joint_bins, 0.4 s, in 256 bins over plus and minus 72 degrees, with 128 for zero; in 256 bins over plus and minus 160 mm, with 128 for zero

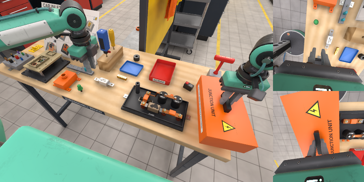R joints 120 44 -120 118 -75 73 61, 499 -196 149, 0 0 -100, -9 100 0, 16. L joints 96 70 -87 119 96 -96 -44, 483 353 170, 0 0 -100, 100 -6 0, 18. Torso joints 660. Base. Camera 128 24 546, 60 21 -77, 32 -95 0

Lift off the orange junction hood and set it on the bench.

122 127 122 129 119 119 144 0 128 128 128 128 128 128 128 43 128 128 128 128
